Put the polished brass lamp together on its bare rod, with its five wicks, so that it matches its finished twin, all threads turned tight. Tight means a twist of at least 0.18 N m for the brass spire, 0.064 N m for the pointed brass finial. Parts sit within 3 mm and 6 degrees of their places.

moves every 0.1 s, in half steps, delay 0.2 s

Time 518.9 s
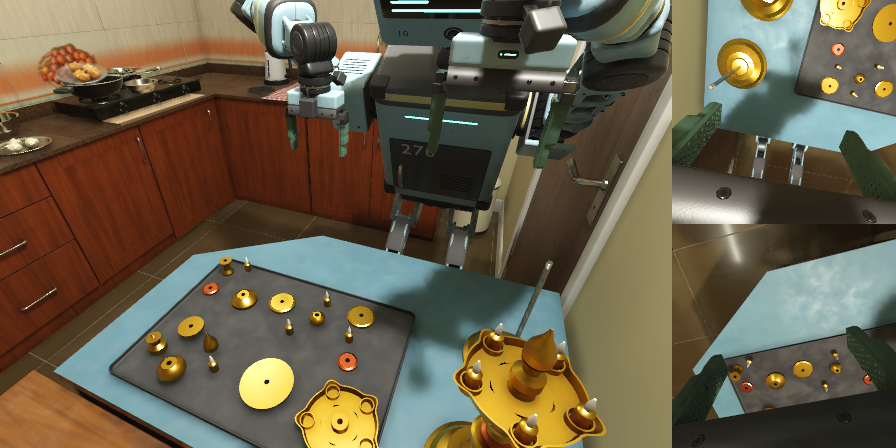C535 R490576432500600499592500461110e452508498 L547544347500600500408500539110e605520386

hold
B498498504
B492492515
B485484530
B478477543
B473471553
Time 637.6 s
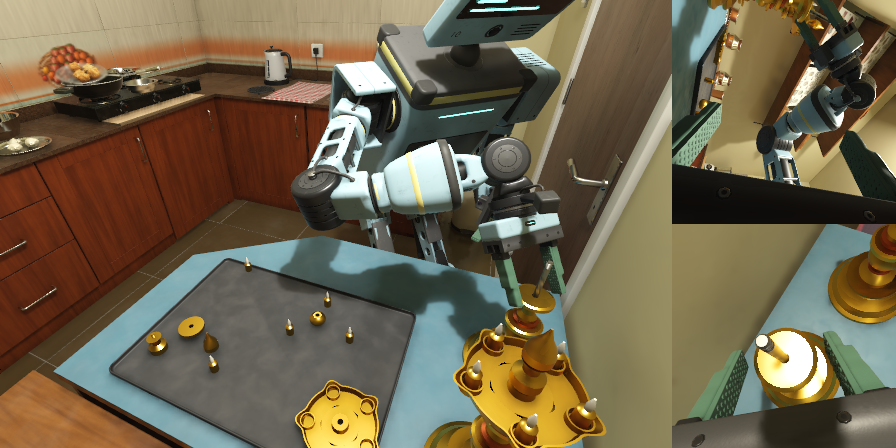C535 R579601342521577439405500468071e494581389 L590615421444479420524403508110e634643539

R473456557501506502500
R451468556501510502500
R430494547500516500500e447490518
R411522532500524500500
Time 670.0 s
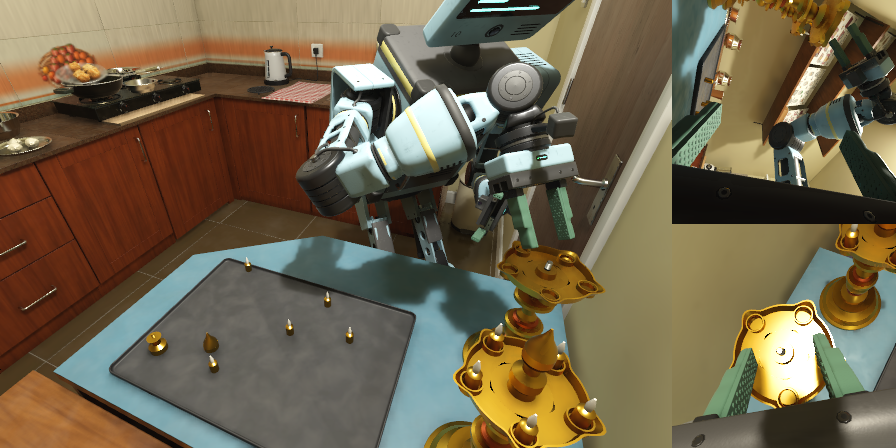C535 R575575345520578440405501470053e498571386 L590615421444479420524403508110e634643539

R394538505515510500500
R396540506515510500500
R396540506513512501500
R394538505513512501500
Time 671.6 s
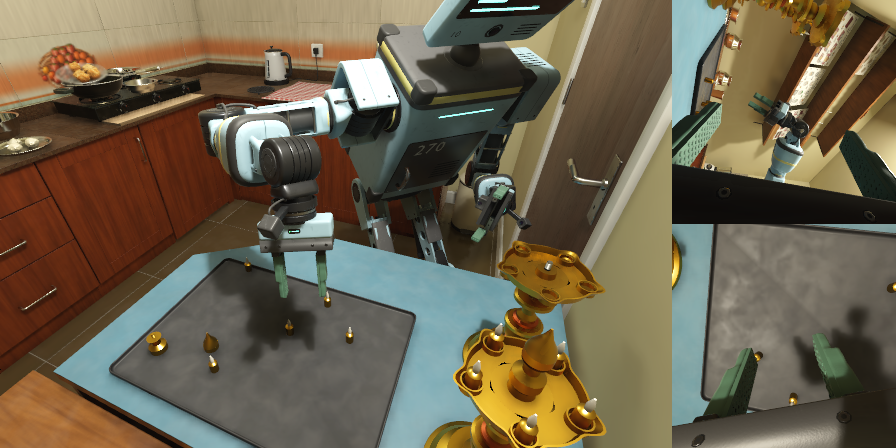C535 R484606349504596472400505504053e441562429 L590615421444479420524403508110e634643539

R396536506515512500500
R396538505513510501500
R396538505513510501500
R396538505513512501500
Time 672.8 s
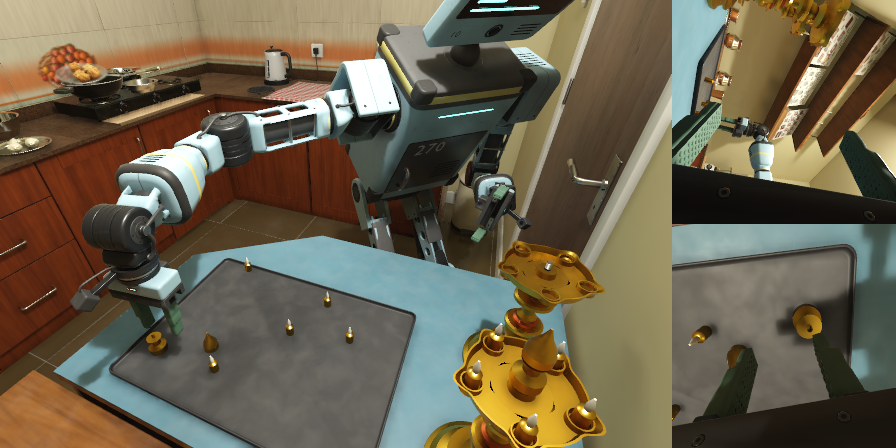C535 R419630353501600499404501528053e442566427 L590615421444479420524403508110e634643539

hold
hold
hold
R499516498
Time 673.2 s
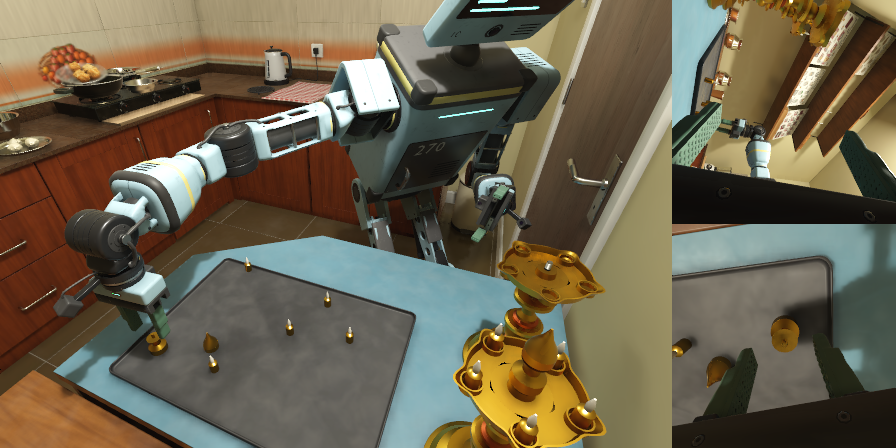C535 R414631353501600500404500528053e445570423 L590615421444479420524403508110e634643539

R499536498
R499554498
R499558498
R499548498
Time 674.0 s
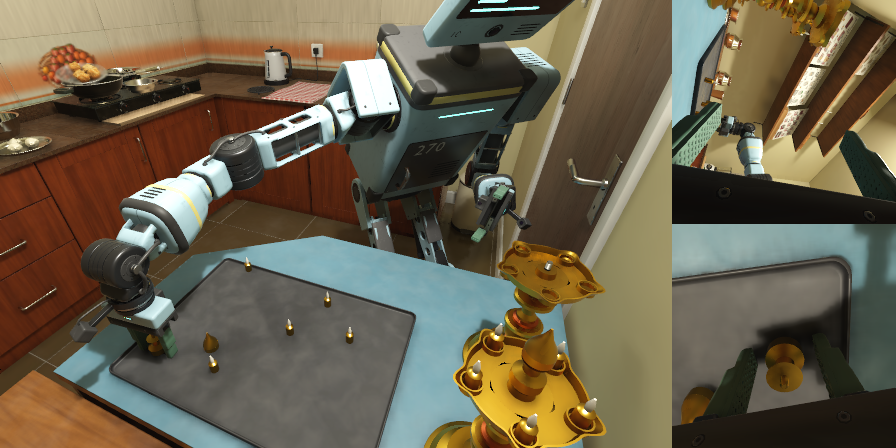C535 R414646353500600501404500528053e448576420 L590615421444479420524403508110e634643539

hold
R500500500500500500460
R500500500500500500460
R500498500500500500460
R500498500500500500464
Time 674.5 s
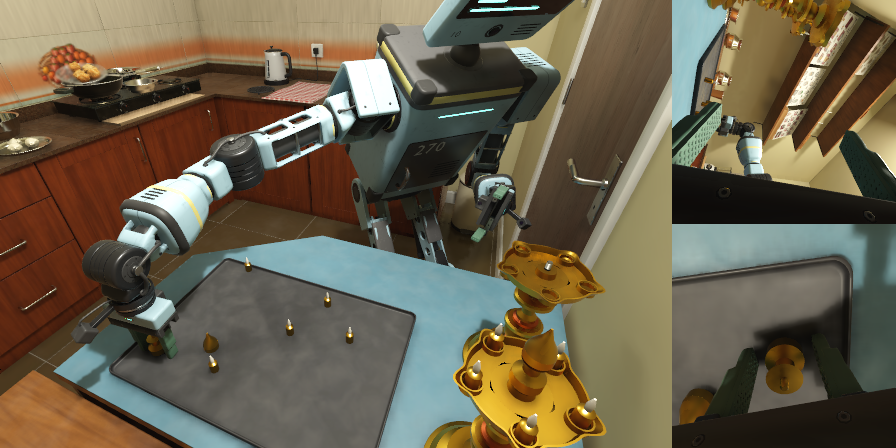C535 R414646353500600501404500528036e448576420 L590615421444479420524403508110e634643539

hold
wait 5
R500490500
R500472500
R500446500
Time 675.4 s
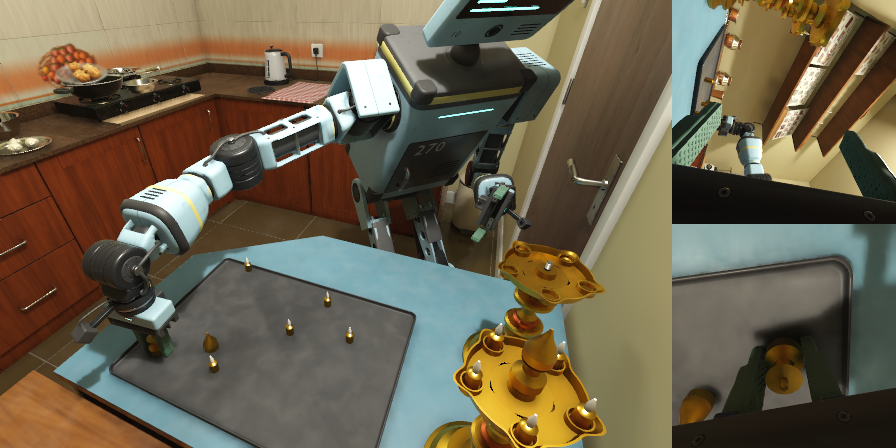C535 R414645353500600501404500528032e448576421 L590615421444479420524403508110e634643539

R502422501
R515412502500498500500
R539414500500494500500
R565430497500492500500
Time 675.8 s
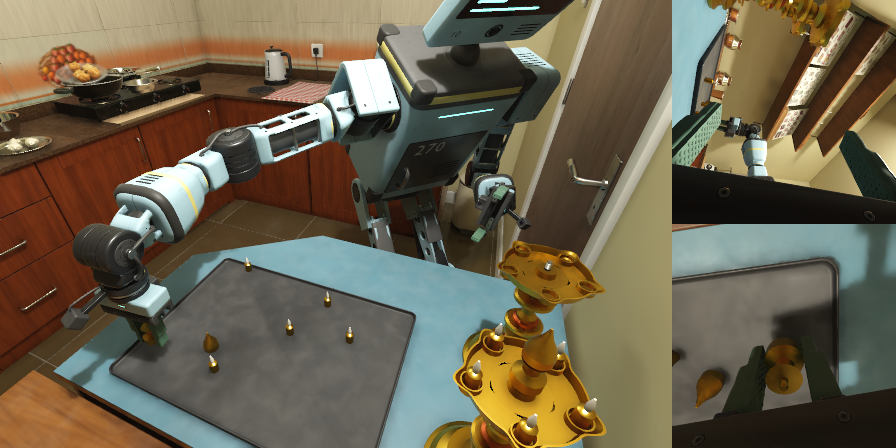C535 R414635353500600500404500528032e446572422 L590615421444479420524403508110e634643539

R586450496499490498500
R600462495501490498500
R604466495502488499500
R602468496500488500500
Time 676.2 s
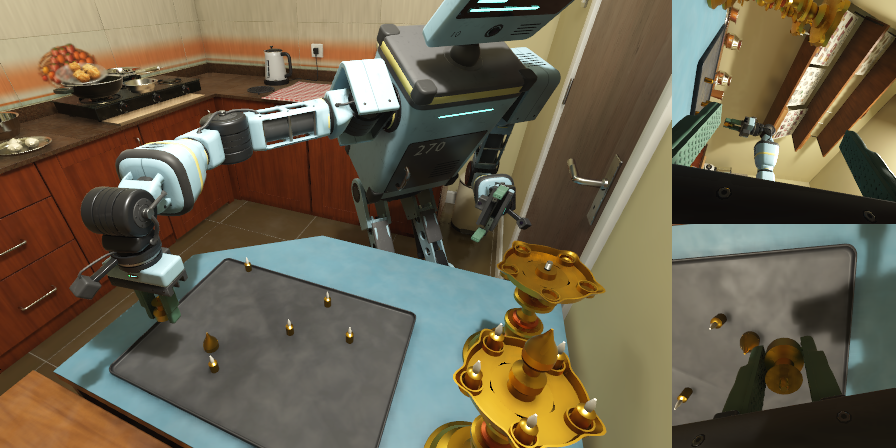C535 R429619352500600500403500522032e442564429 L590615421444479420524403508110e634643539

R602466494499488498500
R604466494501488498500
R604468494501488498500
R604468494500488500500
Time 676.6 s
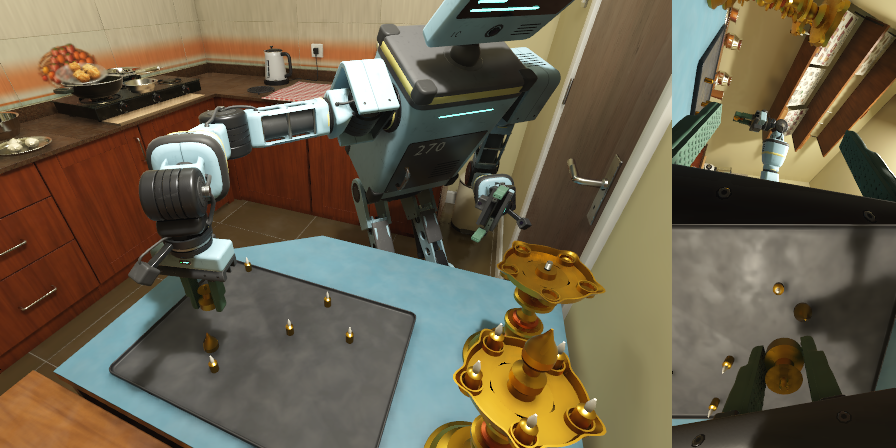C535 R448613351500600500401500515032e442564428 L590615421444479420524403508110e634643539

R600466495500490500500
R602466494500488500500e532524456
R602468494502488499500e539520451
R602468494502488499500e544514447
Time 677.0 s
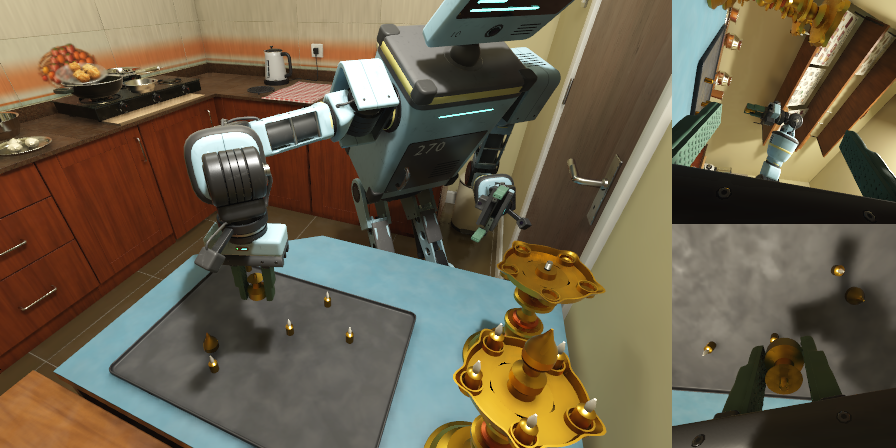C535 R471605350500600500400500507032e446569421 L590615421444479420524403508110e634643539

R602468494500488500500e543496450
R602466494500488500500e542482454
R602466494499490498500e546474453
R602466494499488498500e550470454
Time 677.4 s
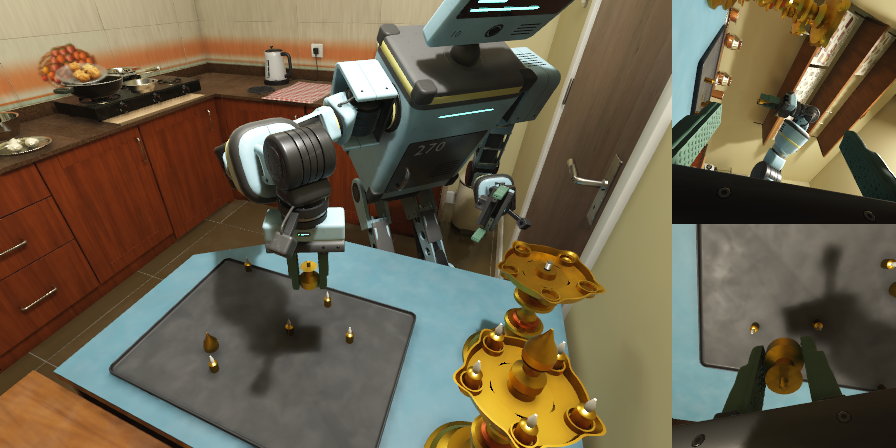C535 R496597348499600500400499496032e458570408 L590615421444479420524403508110e634643539

R602466494502488499500e554464455
R602466494502488499500e557460458
R602468494499488498500e558454462
R604466494499488498500e561442465
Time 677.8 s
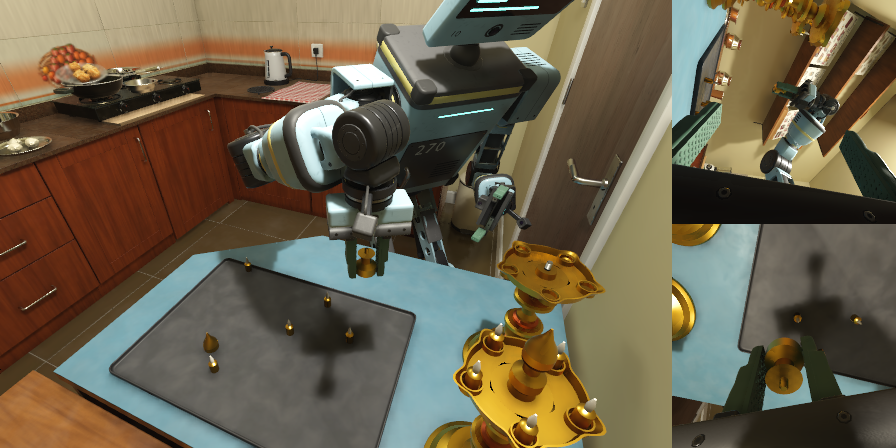C535 R515591347500600500401500489032e466564400 L590615421444479420524403508110e635643539

R602466494500490500500e566444468
R602466494500490500500e572440475 Le494500502
R598472495499490498500e573446479
R592480495500490500500e575468480
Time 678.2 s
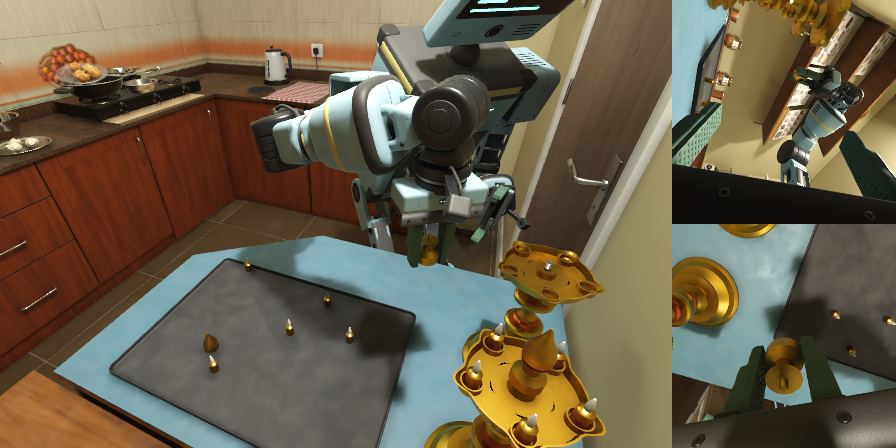C535 R537584346500600501402500480032e480553392 L590615421444479420524403508110e635643539

R583488495500492500500e570484484
R577496494500494500500
R569502496499494498500
R564506498
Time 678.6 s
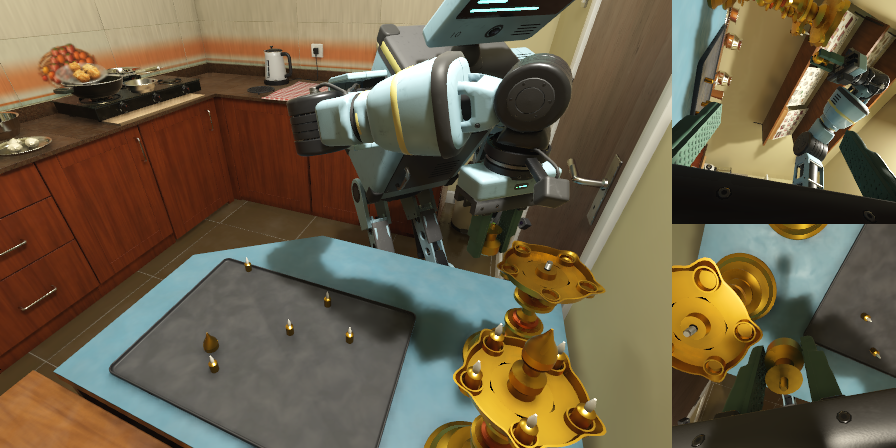C535 R557579345500600501404500474032e496545388 L590615421444479420524403508110e634643539

R561506496498496501500
R559506495498496501500
R551506497500496500500
R532504498
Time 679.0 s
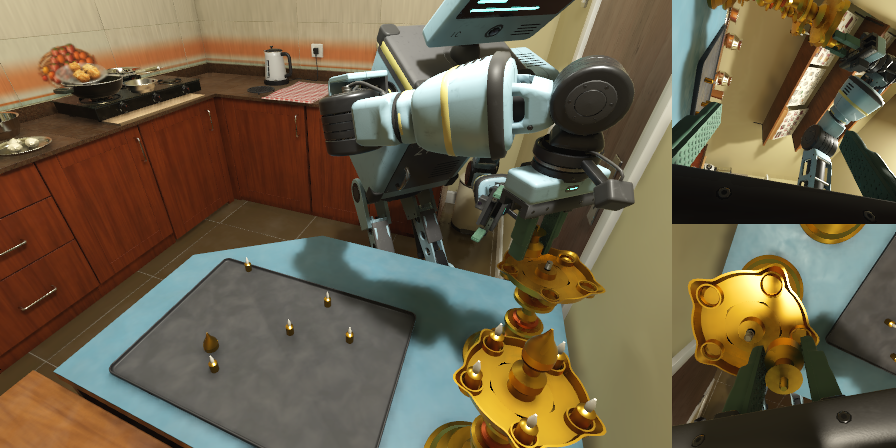C535 R571580344500600500405500470032e509545386 L590615421444479420524403508110e634643539

R514500498
hold
hold
hold
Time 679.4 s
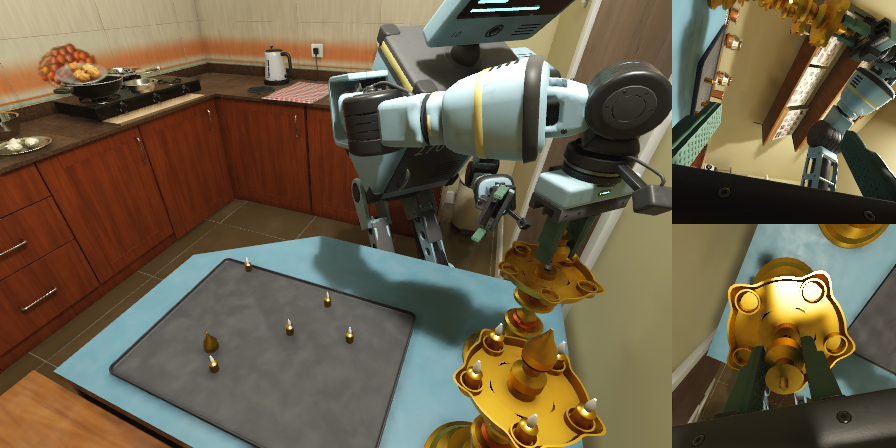C535 R579581344500600500405500468032e517545386 L590615421444479420524403508110e634643539

R498502501
R496506499
R496508499
R498510501
R500510500
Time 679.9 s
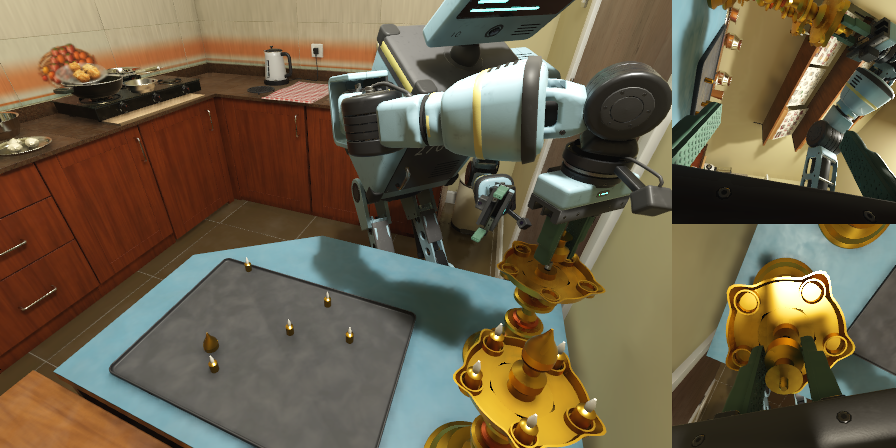C535 R579582344500600500405500468032e516545386 L590615421444479420524403508110e634643539

R500510500
R500510500
R500512500
R500508500
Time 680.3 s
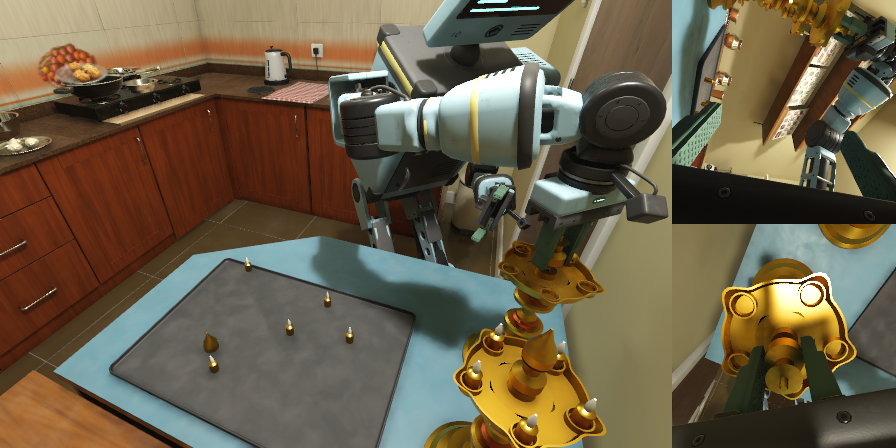C535 R578584343500600500405500468032e515547386 L590615421444479420524403508110e634643539

R500498500
hold
hold
hold
hold
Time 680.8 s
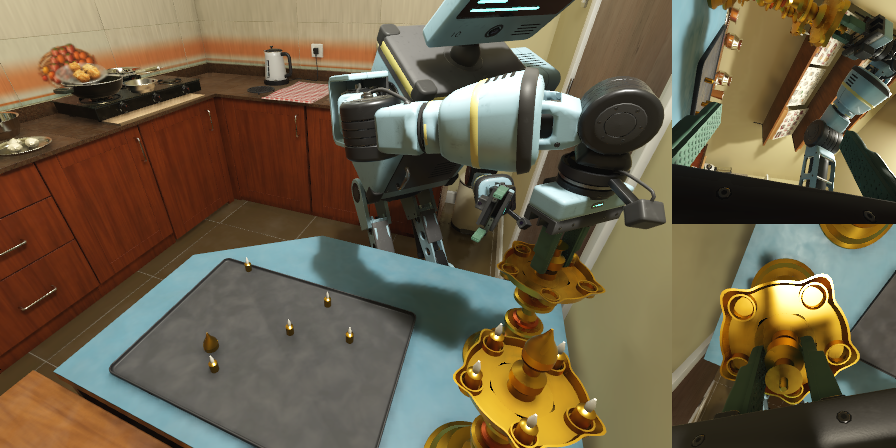C535 R578585343500600500405500468032e516547386 L590615421444479420524403508110e634643539

hold
R498500501500546500500
R498500501501592502500
R498500501501610502500
R499500502501612502500
R499500502502612501500
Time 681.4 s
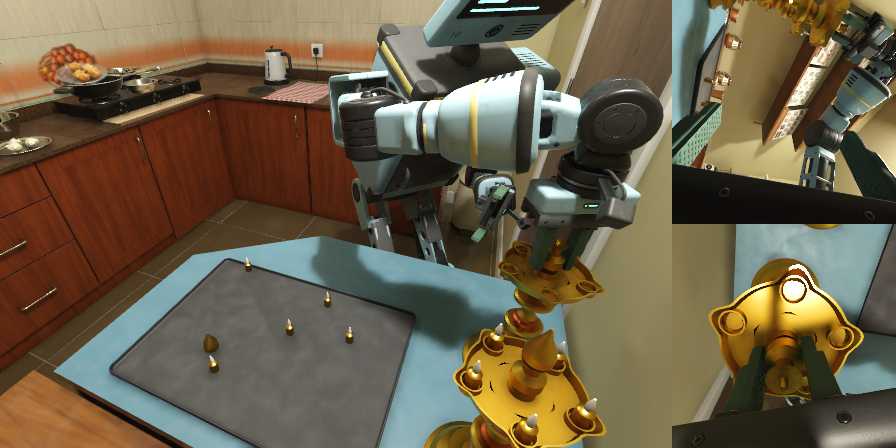C535 R578585343500600500402500522032e515547386 L590615421444479420524403508110e634643539

R501500502502612501500
R501500502502612501500
R500502500502610501500
R500502500502610501500
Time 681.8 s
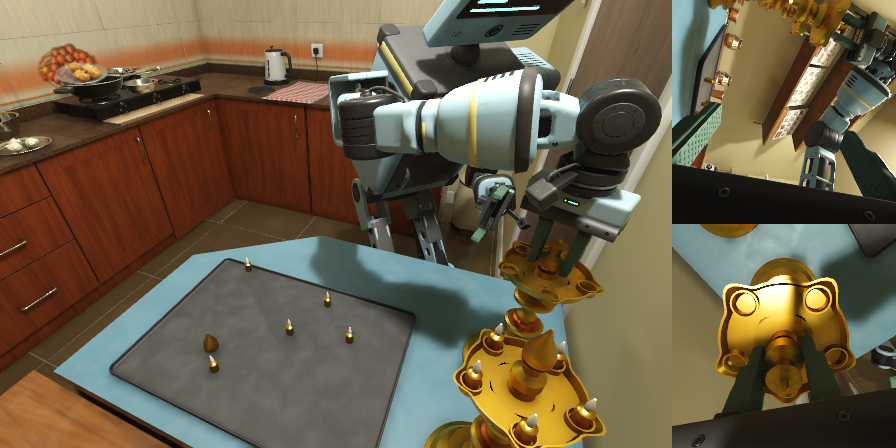C535 R578585343500600500450500587032e515546386 L590615421444479420524403508110e634643539

R500502500502606501500
R500502500502570501500
R500500500502530501500
hold
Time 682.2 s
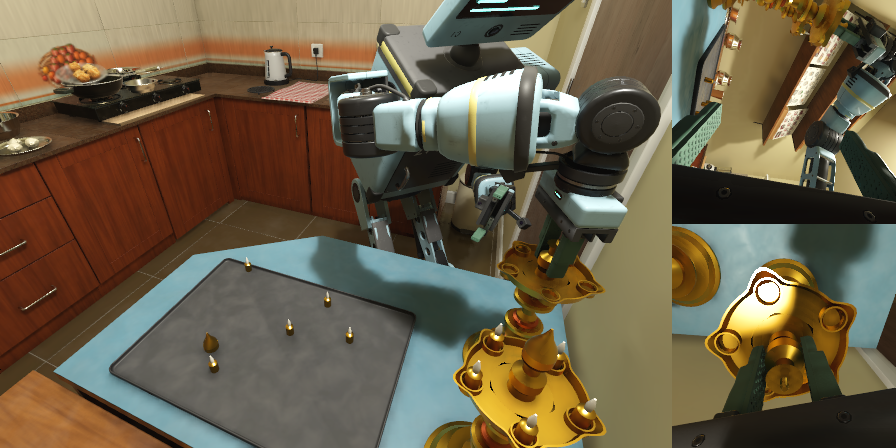C535 R578585343500600500515500599032e515546386 L590615421444479420524403508110e634643539

R500500500502502499500
hold
hold
R502502499502500499512
hold
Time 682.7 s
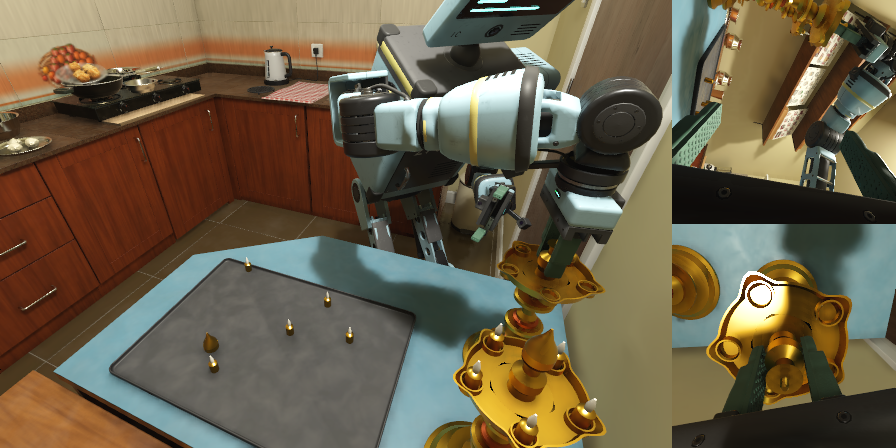C535 R578585344499600500521500598032e515546386 L590615421444479420524403508110e634643539

hold
hold
R500500500500476500500e499494502
R500500500499432498500
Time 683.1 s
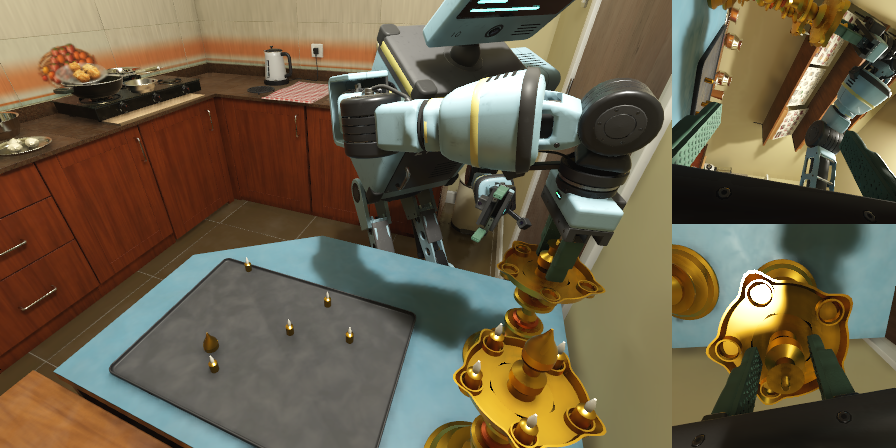C535 R578586343500600501522499598044e515546386 L590615421444479420524403508110e634643539

R500498500499402498500
R498500501498392499500
R500500500498390499500
R500500500498390499500
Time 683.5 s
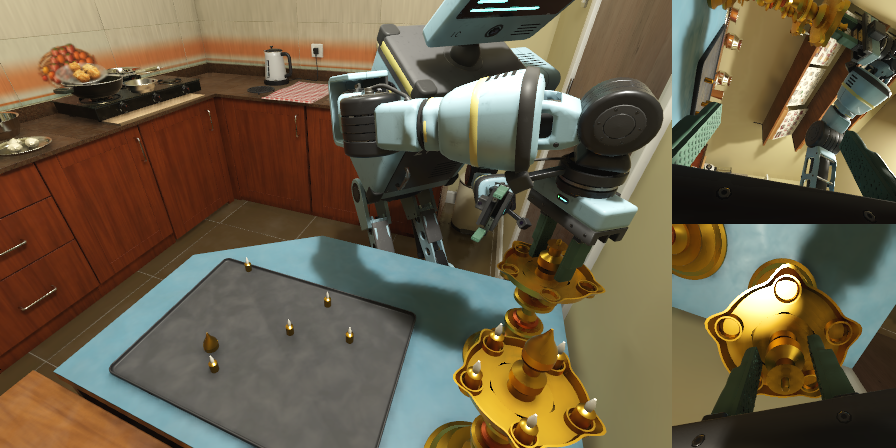C535 R578586343500600501470499595044e515546386 L590615421444479420524403508110e634643539

R500500500500392500500
R500500500500390500500
R500500500499390498500
R500500500498390499500
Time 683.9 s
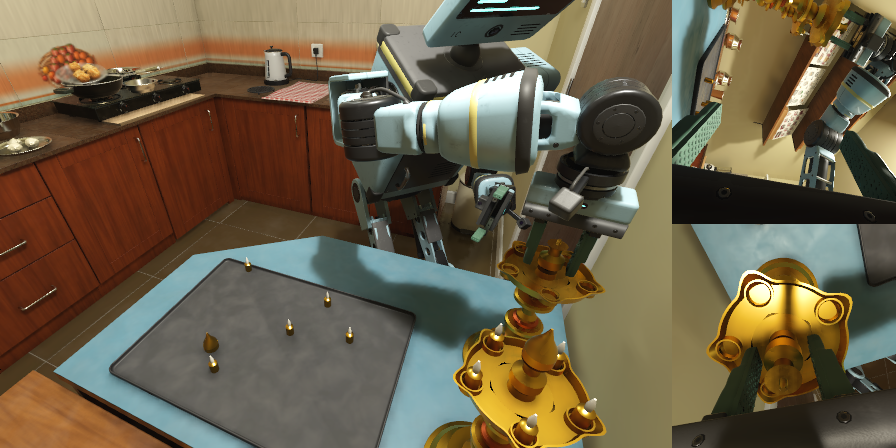C535 R578586343500600501410499543044e515547386 L590615421444479420524403508110e634643539

R500500500498390499500
R500500500499390498500e500500500
R500500500499390498500
R500500500498390499500
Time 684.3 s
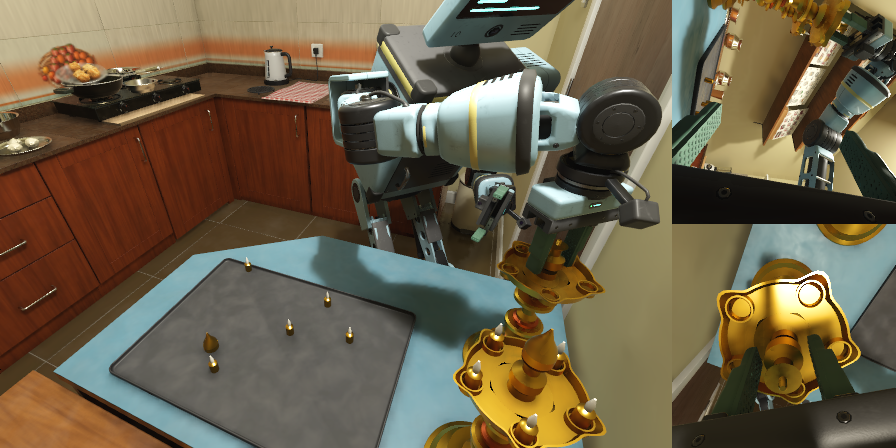C535 R578586344500600500407500463044e515548385 L590615421444479420524403508110e634643539

R500500500498392499500
R500500500500392500500
R500500500500390500500
R500500500499390498500
